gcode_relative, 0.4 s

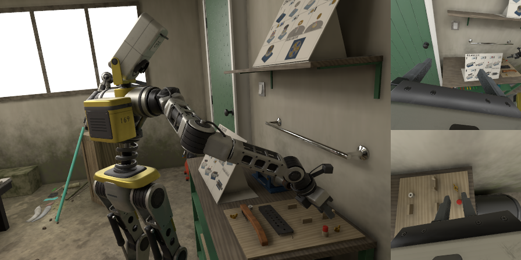R 95 -758 94, 44 -40 -80, -67 -74 1, 27. L 403 256 519, 51 -80 -30, -86 -49 -14, 110. Base. Camera -710 -820 552, 82 53 -21, 53 -84 -9

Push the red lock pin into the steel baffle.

T1 G91 G1 X-1.6 Y-1.5 Z-7.4 A-0.2 B0.0 C-0.6 S26.9
